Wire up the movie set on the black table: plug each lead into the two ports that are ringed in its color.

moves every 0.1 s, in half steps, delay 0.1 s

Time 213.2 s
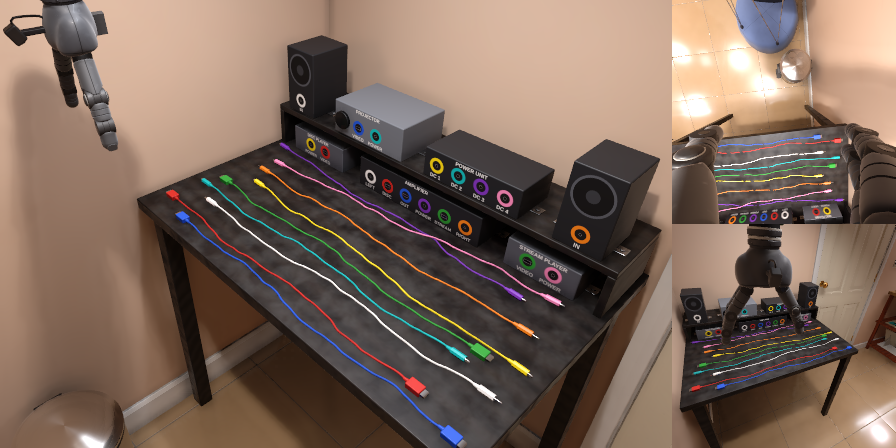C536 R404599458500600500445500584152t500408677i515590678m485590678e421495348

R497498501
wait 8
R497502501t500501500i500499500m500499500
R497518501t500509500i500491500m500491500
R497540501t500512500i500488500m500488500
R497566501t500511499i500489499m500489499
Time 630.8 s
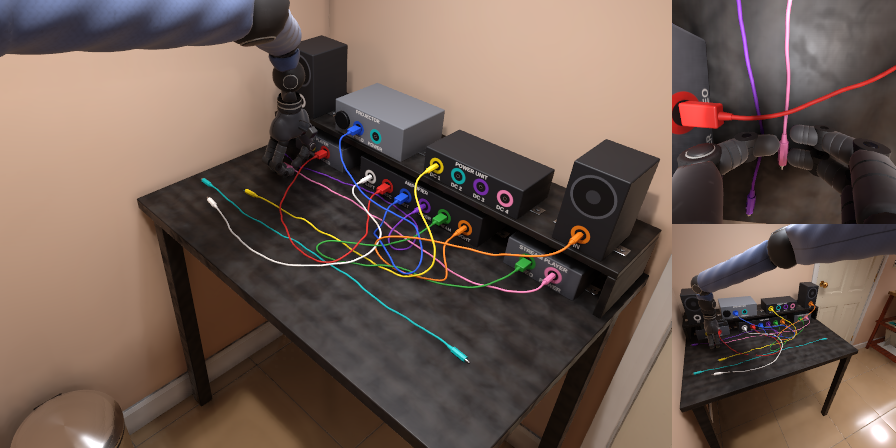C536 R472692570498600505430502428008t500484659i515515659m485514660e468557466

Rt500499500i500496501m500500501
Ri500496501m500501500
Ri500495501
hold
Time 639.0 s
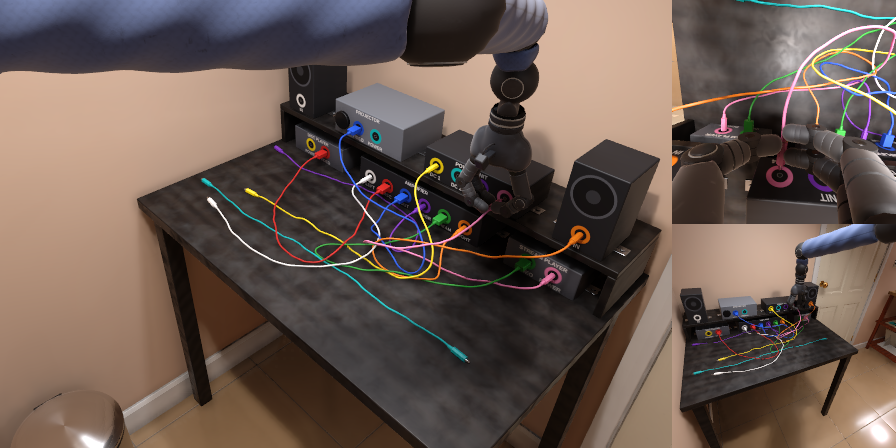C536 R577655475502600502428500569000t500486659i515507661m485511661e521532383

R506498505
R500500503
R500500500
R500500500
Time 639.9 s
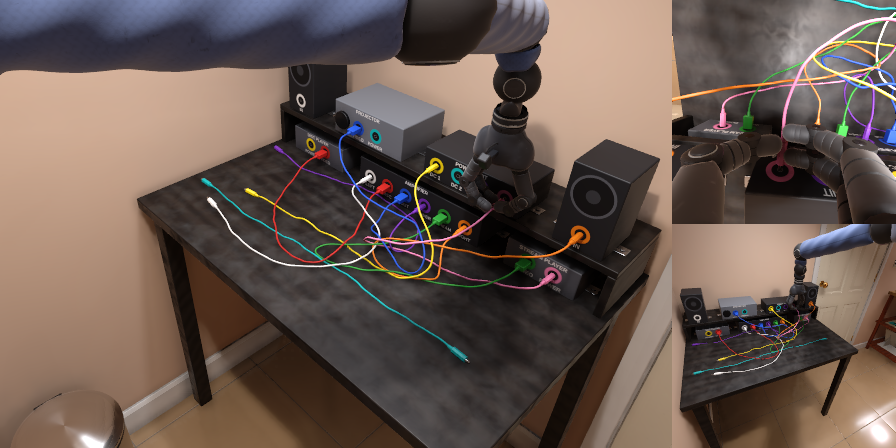C536 R579656477503600502428501569000t500486659i515507661m485511661e521533386

R503494502t500520487i500484490m500484490
Rt500522485i500482488m500482489
Rt500524483i500480486m500480487
Rt500525482i500479486m500479487
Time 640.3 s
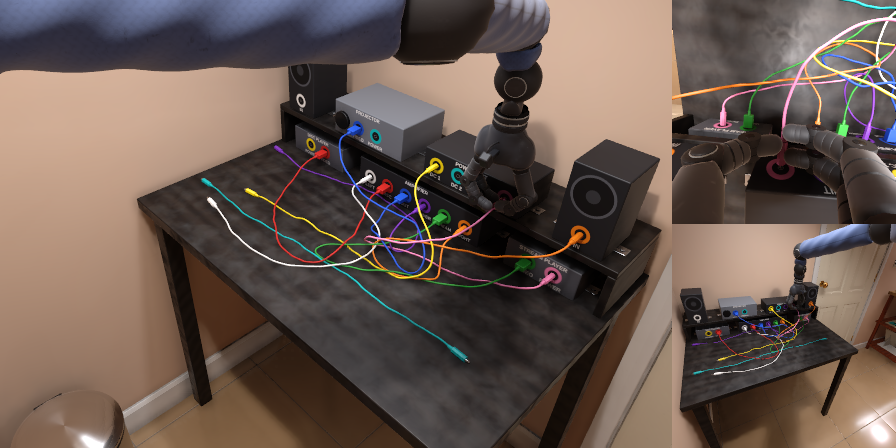C536 R579656477503600502428501569000t500487659i515508661m485511661e521533387

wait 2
R503496502
R505496507
R507494508
R508494509
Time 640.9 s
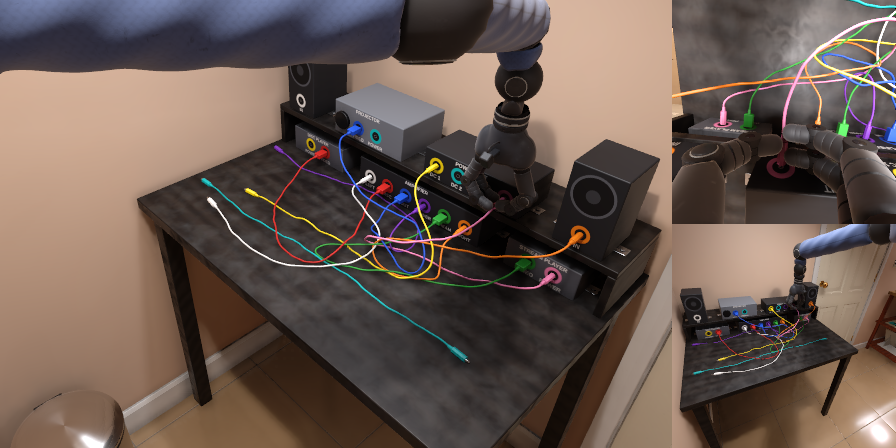C536 R579656477503600502428501569000t500487659i515508661m485511661e521534387

R510494510
R510496510
R511496511
R514496514
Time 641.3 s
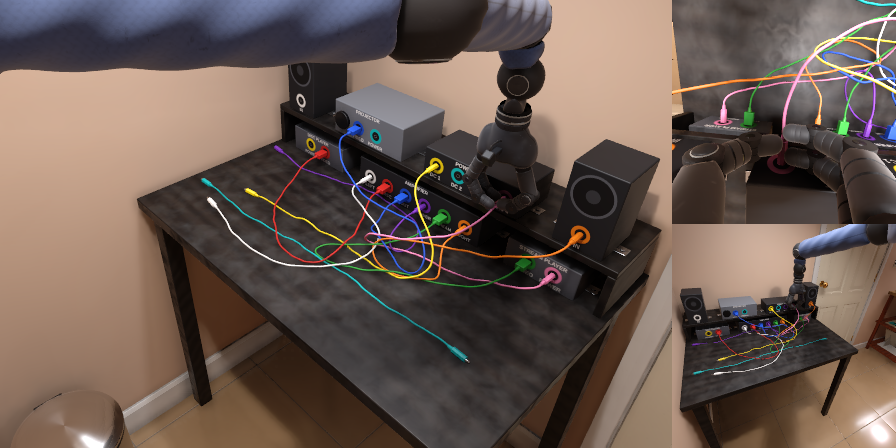C536 R580655478502600502428501569000t500487660i515508661m485511661e520535390

R516496515
hold
R513498513i500478485m500478485
R510498510
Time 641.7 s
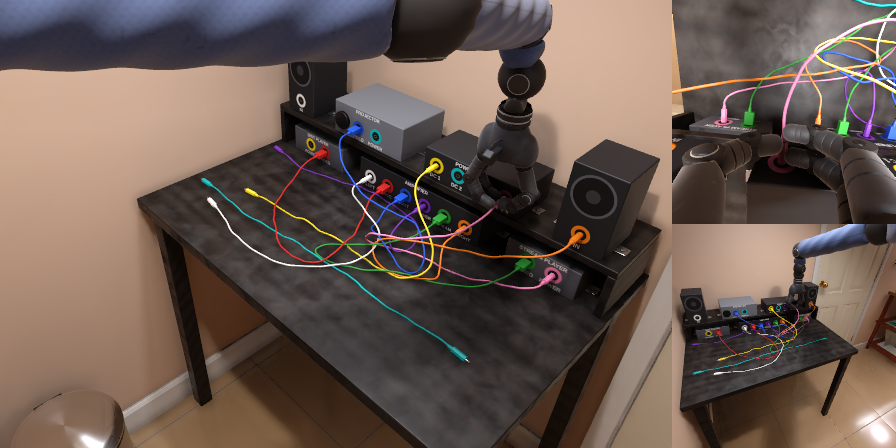C536 R580655478502600501428501569000t500487660i515508661m485511661e520535391

R507496508
R503496505
R500496503
R500496503
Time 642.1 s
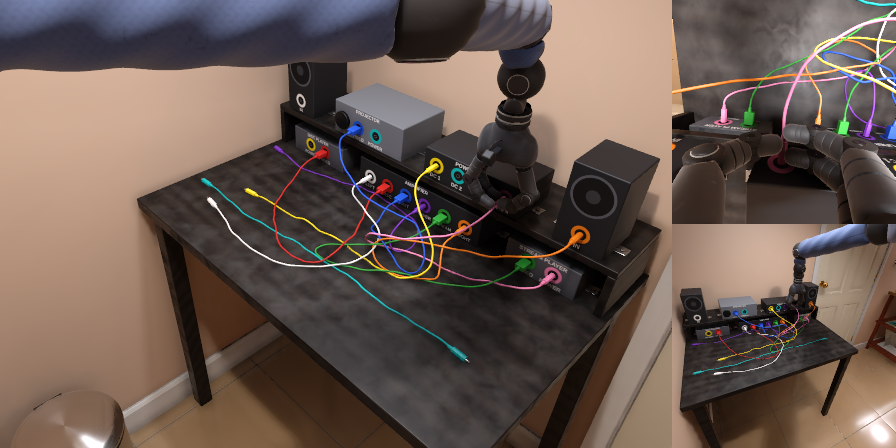C536 R580655478502600502428501569000t500487660i515508661m485511661e520534390

R500496503
hold
hold
R497496498
